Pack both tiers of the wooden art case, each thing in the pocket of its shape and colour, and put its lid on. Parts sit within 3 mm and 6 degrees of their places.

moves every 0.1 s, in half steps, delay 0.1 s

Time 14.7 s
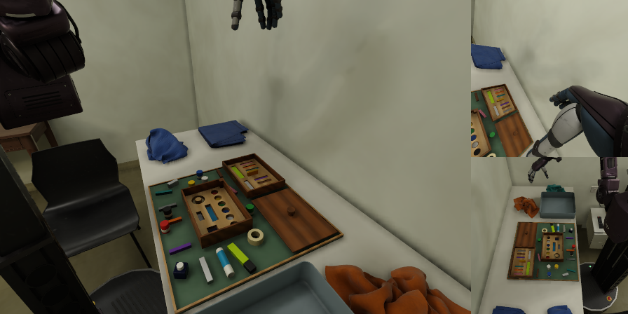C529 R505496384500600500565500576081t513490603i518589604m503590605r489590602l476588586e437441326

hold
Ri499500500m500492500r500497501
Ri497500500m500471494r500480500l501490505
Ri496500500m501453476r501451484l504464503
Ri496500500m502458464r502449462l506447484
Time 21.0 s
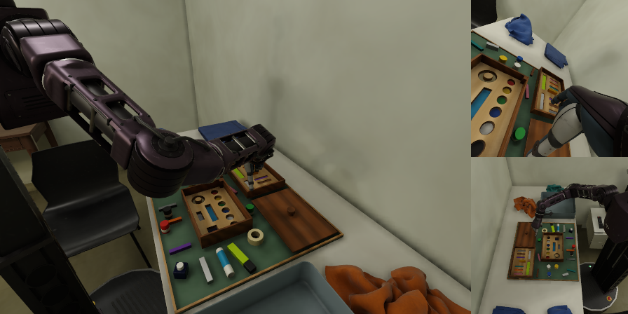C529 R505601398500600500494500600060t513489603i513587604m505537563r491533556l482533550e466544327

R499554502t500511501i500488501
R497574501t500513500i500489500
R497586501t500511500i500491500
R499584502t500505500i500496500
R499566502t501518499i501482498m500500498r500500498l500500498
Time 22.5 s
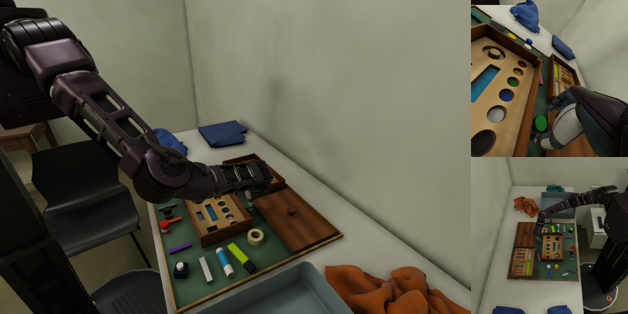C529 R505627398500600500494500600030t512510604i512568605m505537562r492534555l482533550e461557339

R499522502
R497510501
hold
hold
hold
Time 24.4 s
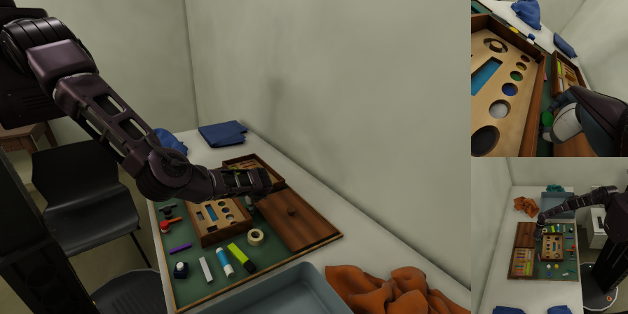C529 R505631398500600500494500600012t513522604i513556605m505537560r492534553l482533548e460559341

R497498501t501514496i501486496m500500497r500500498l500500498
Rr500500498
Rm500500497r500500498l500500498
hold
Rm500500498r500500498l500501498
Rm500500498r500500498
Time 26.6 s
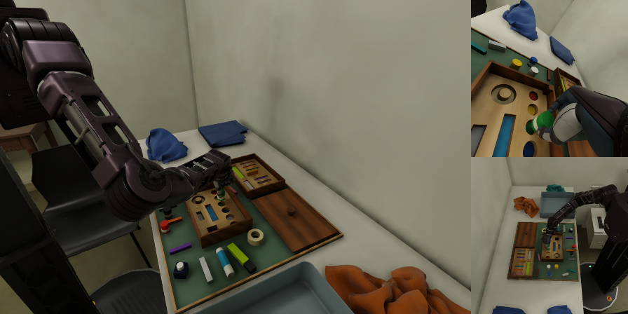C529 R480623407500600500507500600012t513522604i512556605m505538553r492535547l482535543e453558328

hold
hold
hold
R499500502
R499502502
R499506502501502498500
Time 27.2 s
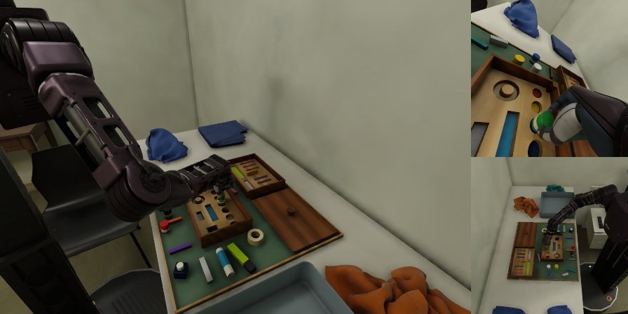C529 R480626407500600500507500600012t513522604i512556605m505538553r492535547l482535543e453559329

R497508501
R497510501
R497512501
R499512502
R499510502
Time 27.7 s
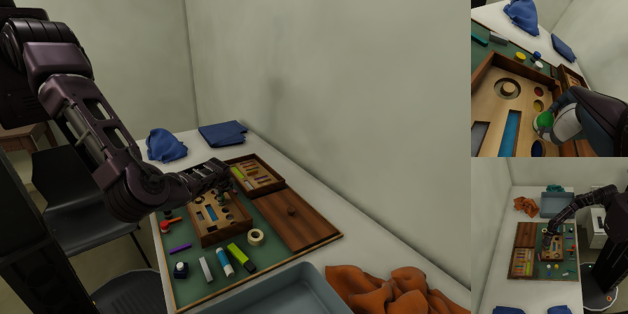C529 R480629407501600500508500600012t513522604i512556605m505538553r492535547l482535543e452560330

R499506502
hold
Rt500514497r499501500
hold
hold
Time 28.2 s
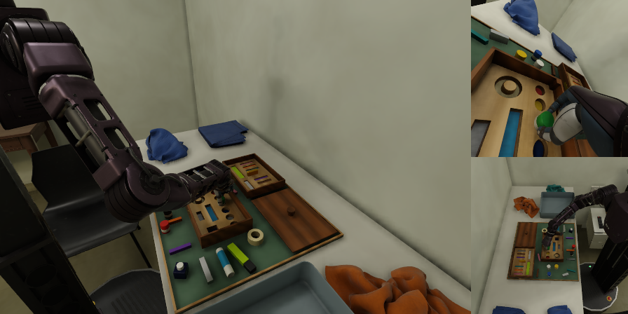C529 R480630408501600500508500600012t512522604i512556605m505538553r491536547l482535543e452560330

Rt501510497i502490497
Rt501503499i501496499
Rt500499500i500501500
Rt500497500i499503500
Rt500495500i500505500
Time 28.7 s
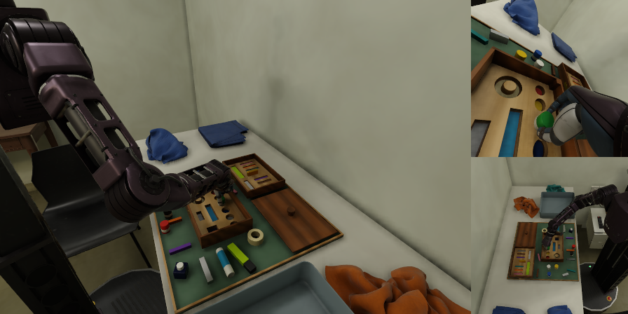C529 R480630408501600500508500600015t512520604i513557605m505538553r491536547l482535543e452560330

Rt500492500i500508500m500499504r501498502l500499503
Rt500495500i500506500m500500505r501497504
Rm500500505r500500504l501498505
R499494502t500494500i500506500m500500505r500500503l500500503
R499482502t500486500i500514500m500499504r500500502l500500503
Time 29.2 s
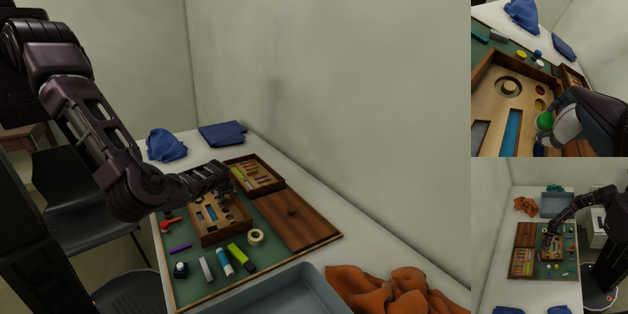C529 R480630408501600500508500600025t512514604i512565605m505537558r492534551l482533547e452560330

R501466498t501487500m500499503r500500502
R505450491500502500500m500500502r500500502
R514446478499506502500l501500501
R531462458499512502500t500499500r500500502
R546482438500518500500
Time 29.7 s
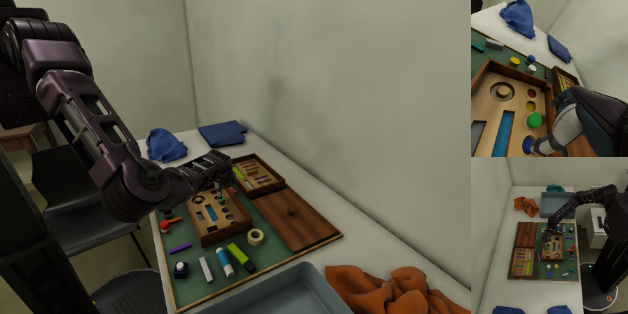C529 R484619403500600500512500599045t513500604i512579605m505537562r492534554l482533549e454554324

R558494424500524500500l500499501
R563498413500526500500
R565500410499526502500e499466468
R567500411498526499500
R561502419498524499500
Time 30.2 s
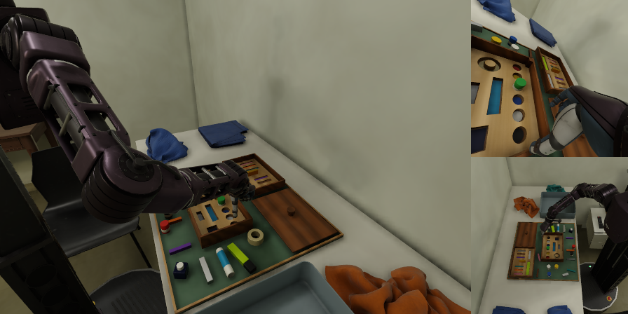C529 R500618382500600500534500594045t513500605i512579605m505537562r492534555l482533550e455545315

R551510432500522500500
R537530451500516500500
R521546473
R507546490498502499500
R500536500
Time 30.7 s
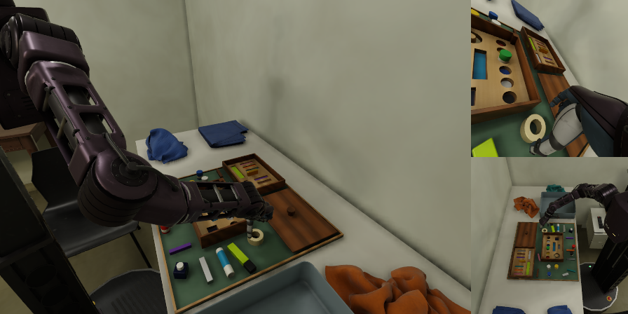C529 R508625370499600500544500590045t513500605i512579605m505537562r492534555l482533550e454547315

hold
hold
R497500501
hold
Rt500502500i500497500
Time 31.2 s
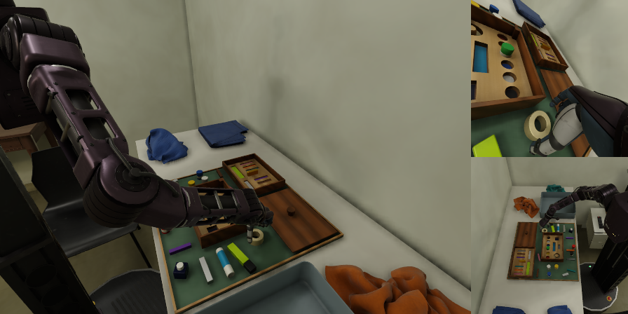C529 R508629370500600500544500590045t513500605i512579605m505537562r492534555l482533550e453550318

R499508502500502500500t500504500i500495500
R500522500t500504500i500495500
R497526501t500504500i500494500
R497520501t500504500i500494500
R499510502t500504500i500495500
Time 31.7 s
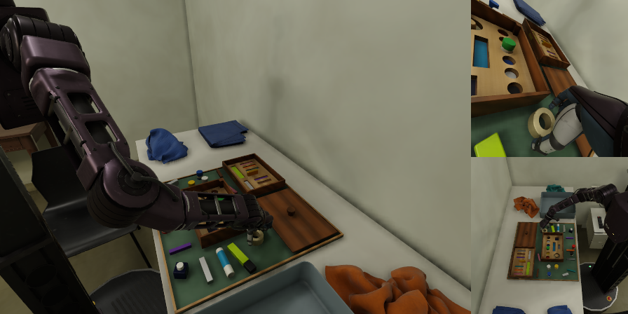C529 R508633370499600500545500589037t513504605i512572605m505537562r492534555l482533550e452553320

R499504502t500503500i500495500
Rt500503500i500495500
Rt500504500i500495500
Rt500504500i500495500
Rt500501500i500498500
Rt500506499i501493499m500500499l500500499
Rt501512499i502488498m500500497r500500498l501500498
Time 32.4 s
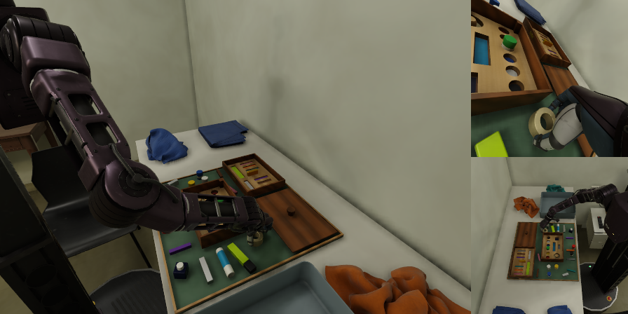C529 R508634370500600500545500589030t512508605i512565605m505537562r492534555l482532550e451554321

Rt501514499i502487498
R499494502t501515499i502486498m500500497r500500498l501501498
R499482502m500500497r500500498l501500498
R499464502i501485497r500500498
R500438500m500500497r500500498l500500498
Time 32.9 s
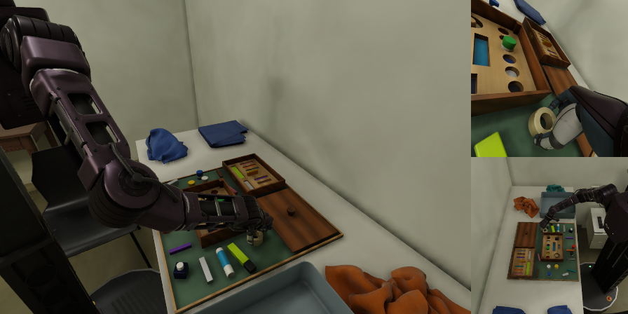C529 R508631370500600500545500589028t513510605i513564605m505537558r492534552l483533547e452551319

R496422503
R491426509t501515498m500500498r500500498l500500498
R479442518m500500498r500500498l500500498
R462466534500498500500
R445486550500496500500m500501498r500501498l500501499
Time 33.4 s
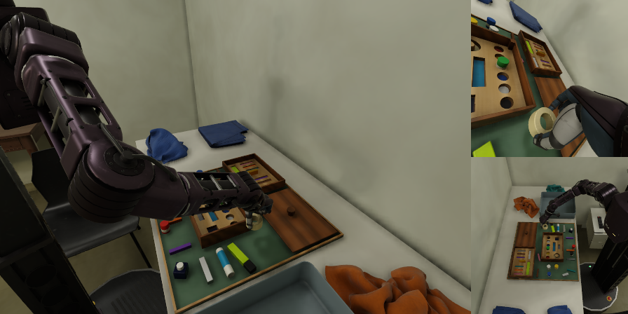C529 R506615372500600500545500589028t513510605i513564605m505537554r492534549l482533545e455539311

R428496564500494500500
R419498573500494500500
R414500577502494501500
R415500575502494501500r499501499l500501499
R415498575500492500500
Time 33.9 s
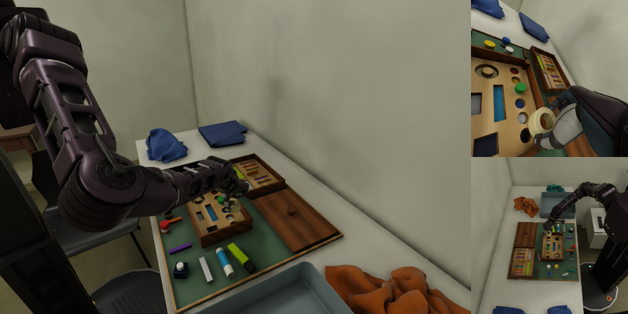C529 R489615387500600500541500591028t513510605i513564605m505538553r492535548l482534544e449547312

R416502574500492500500
R415512575500494500500
R419528573500494500500
R427550566500494500500
R437562555
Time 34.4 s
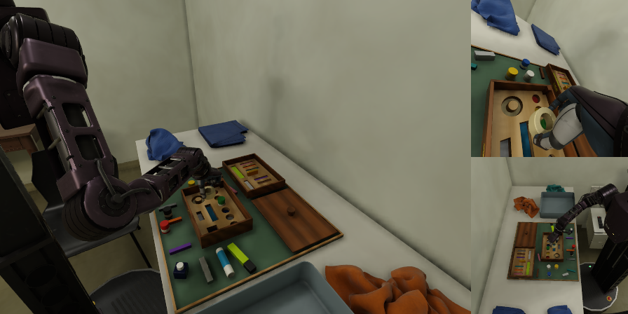C529 R468617405500600500536500593028t513510605i513564605m505538553r491536547l482535543e439562321

R454554541500496500500
R471534525
R485518510
hold
hold
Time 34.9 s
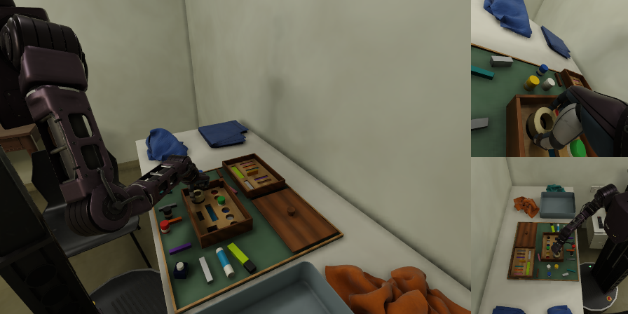C529 R458628414500600500533500594028t513510605i513564605m505538553r491536547l482535543e431570330

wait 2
R502502501
R502504501
R500508500
R499510502
R499510502
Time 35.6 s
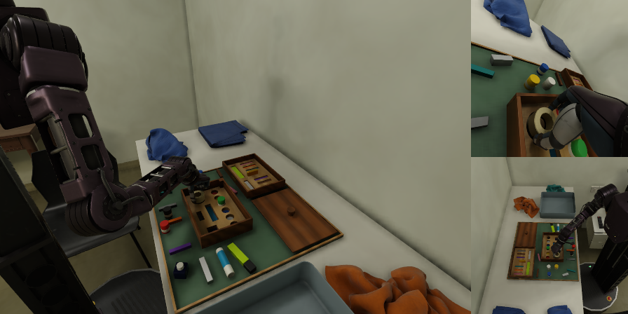C529 R458629414500600500533500594028t513510605i513564605m505538553r491536547l482535543e431571330

R499510502
R499510502
R499510502
hold
hold
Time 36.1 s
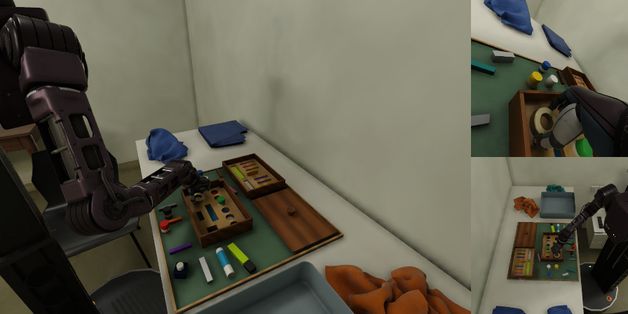C529 R458632414500600500533500594028t513510605i513563605m505538553r491536547l482535543e431571331

Rt501513499i501488498
Rt501506499i501494499
R499498502t500499500i500501500
Rt500498500i500503500
R499500502t500496500i500504500
Rt500495500i500508500m500499503r500499502l500499502
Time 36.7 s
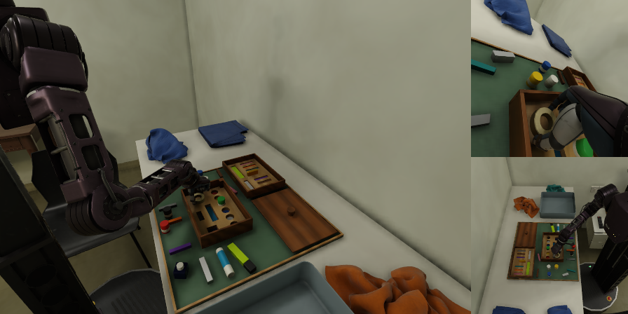C529 R458632414500600500533500594031t513508605i512565605m505538553r491536547l482535543e431571331

Rt500497500m500499506r500499503l500498505
R499498502i500506500m500498506l500499503
R499488502t500498500i500505500m500500505r500499505
R499472502m500500504l501500501
R496448503r500499504
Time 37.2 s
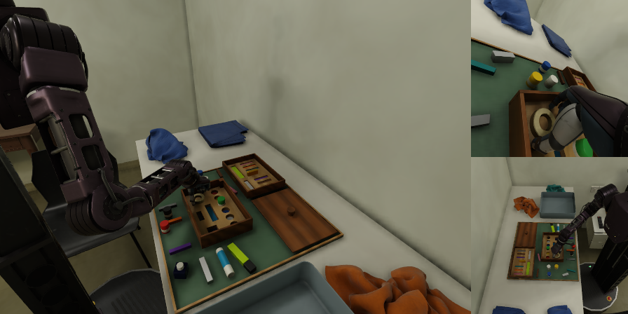C529 R458630414500600500533500594040t513503605i512576605m505536560r491534552l481533546e431571330

R492428507500502500500r500500502
R476430519500508500500m500500501r500500502l500500501
R462446534500516500500l500500501
R440468554499524502500l500500501
R425488567500528500500l500500501
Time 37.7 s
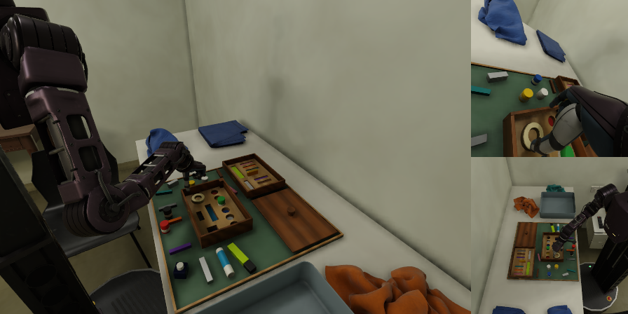C529 R454617417500600500538500592042t513502605i512577605m505536562r491534555l482533548e428572331

R416508574500532500500l500500501e401538581
R417522572500532500500e426526572
R425542567500528500500l501500501e461516561
R433560560500524500500e486510553
R453556543500518500500e497504541
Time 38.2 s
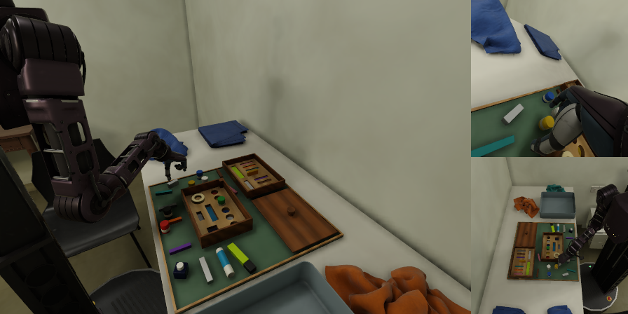C529 R434619434500600500561500579042t513502605i512577605m505536562r491534556l482533549e409580349

R467542528500512500500e494502529
R484522514500506500500e492502516
R493508505e496502507
R499500502
hold
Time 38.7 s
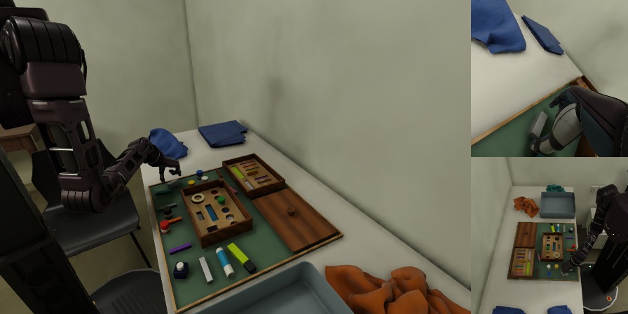C529 R427628440500600500568500573042t513502605i512577605m505536562r491534556l482533550e408581355

hold
hold
hold
R500502500
hold
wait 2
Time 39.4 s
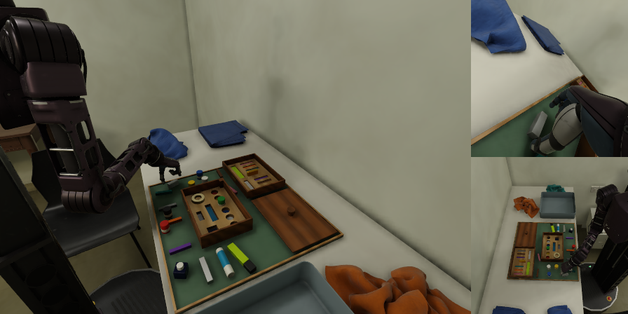C529 R427629440500600500568500573042t513502605i512577605m505536562r491534556l482533550e408581355

R499514502500502500500t500504500i500495500e512500502
R500526504e525500504
R501526503t500504500i500495500e527500505
R501518503t500503500i500495500e521500502
Rt500503500i500495500
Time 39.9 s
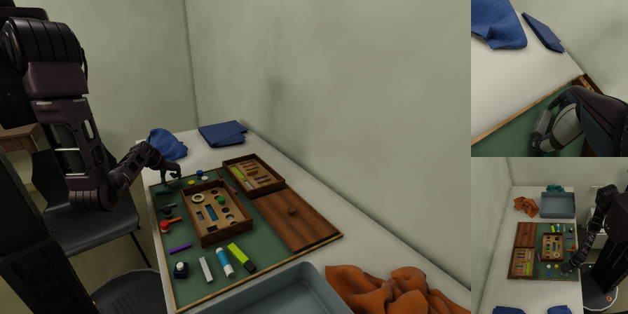C529 R427633441500600500569500572035t513506605i512571605m505536562r491534556l482533550e413581356

R497504501t500503500i500495500
R497500501t500504500i500495500
Rt500504500i500495500
Rt500504500i500495500
Rt500501500i500499500
Rt500506499i501494499m500500499r500500499
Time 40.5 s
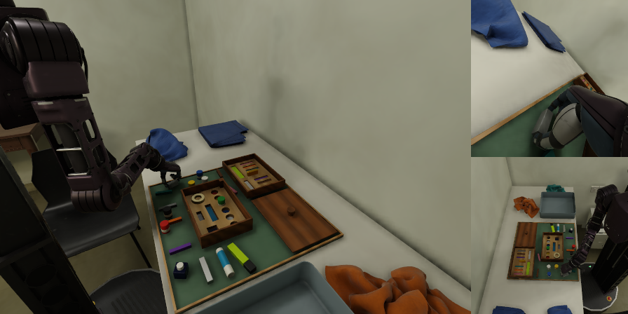C529 R427634441500600500569500573028t513510605i512564605m505536562r491534556l482533550e413581356

Rt500511499i501489498m500500497r500500497l500500498
Rt501514498i502487497
Rm500500497
Rt501515498i502486498m500500497r500500498l501500498
Rr500500498
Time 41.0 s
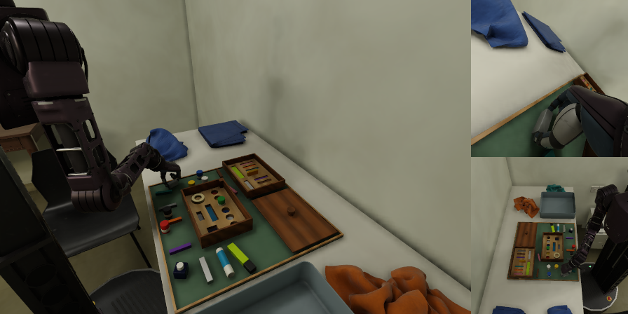C529 R427634440500600500569500573025t513512604i513563605m505537558r492534553l482533547e413581356

Rm500500497r500500498l501500498
hold
Ri501486497m500500497r500500498l500500498
hold
R500498500
R503486495498496499500m500501499r500501498l500501499
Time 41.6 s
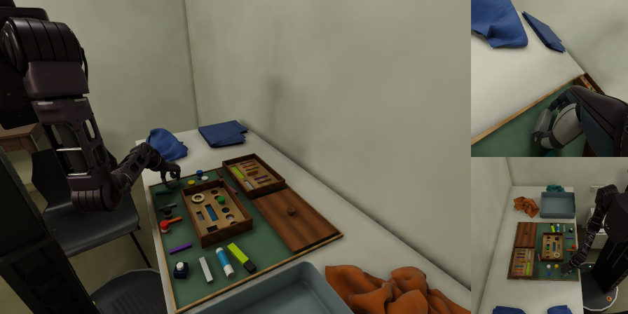C529 R427633440500600500569500573025t513512604i513563605m505537554r492533550l482533544e413581356

R509470487498490499500
R520442474500480500500
R529422461500472500500
R534414452500464500500e586472439
R537422447500462500500e599460437
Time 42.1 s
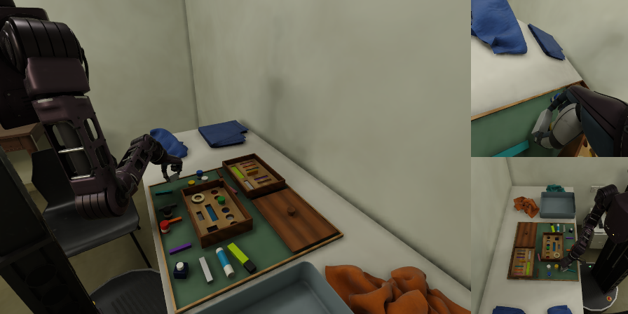C529 R432621434500600500557500582026t513512604i513563605m505538553r492534548l482534544e421579349

R539446446500460500500
R542470445498458499500
R542488445500458500500
R542496445499460502500
R540500444499460502500
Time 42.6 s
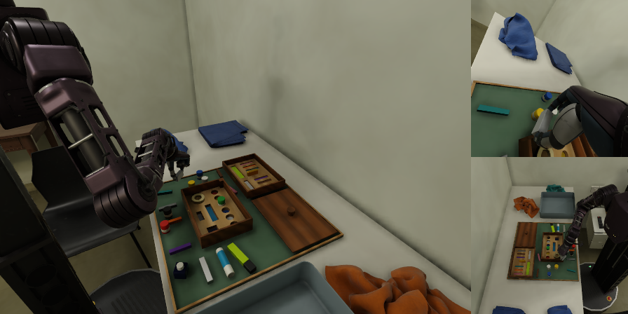C529 R443611419500600500521500598026t513512604i513563605m505538553r492534548l482534544e448562330

R539500446500460500500
R539500446500458500500
R540500444500458500500
R540500444500460500500
R540504444499460502500t502515498m500500499r500501499l500501499
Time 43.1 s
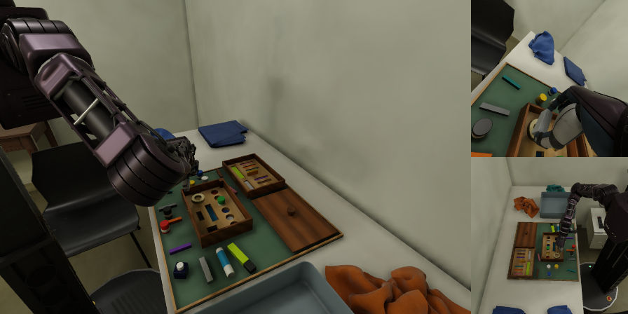C529 R453611406501600500488500599026t513512604i513563605m505538553r492534548l482534544e462544323

R539518446499462502500
R538536452500464500500
R529560461500472500500
R518574474500480500500
R506568488500488500500r499501499
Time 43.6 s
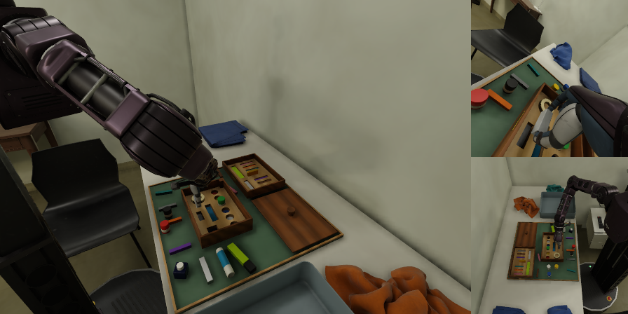C529 R463622393500600500459500591025t514512604i513563605m505537552r492535547l482535543e470534324

R502546496
R497522501
hold
R497500501
hold
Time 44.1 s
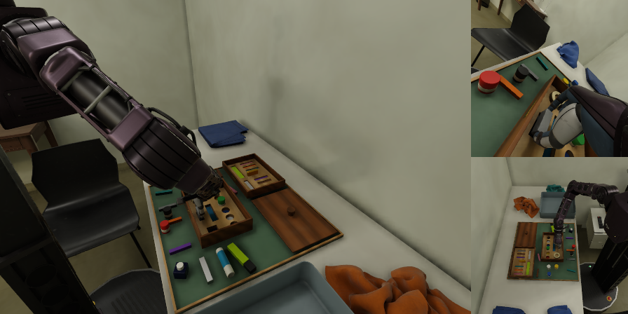C529 R463628393500600501457500590025t514512604i513563605m505537552r491536547l482535543e468539326

hold
hold
hold
R496498503
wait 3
R499500502
R499502502
R499504502498498499500
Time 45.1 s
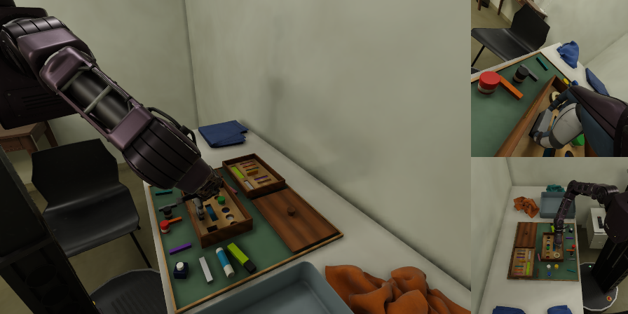C529 R463628393500600500457500590025t514512604i513563605m505537552r491536547l482535543e468539326

R499508502
R499510502
R497510501
R500510500
R499510502
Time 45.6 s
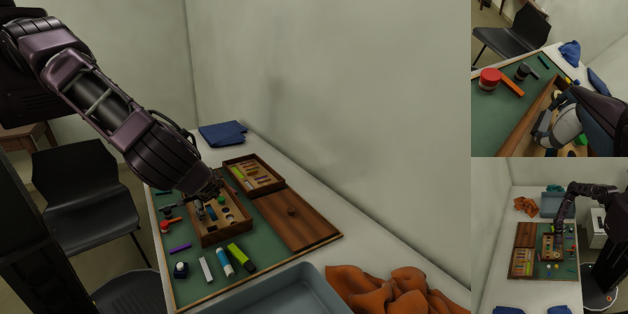C529 R463631393501600500456500590025t514512604i513563605m505537552r491536547l482535543e467541327

R499508502
hold
hold
Rt500511499i500490498
Rt500504500i500496500
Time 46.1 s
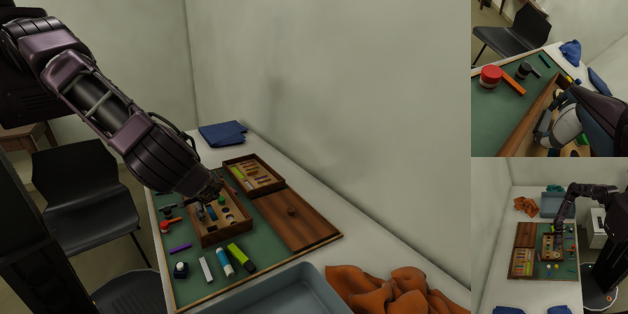C529 R463632393501600500456500590025t514512604i513563605m505537552r491536547l482535543e467541327

R499498502t500499500i500501500
Rt500497500i501503500
Rt500495500i500505500
Rt499492500i500511500m500499504r500499503l500499503
R497500501t500495500i500509500m500500505
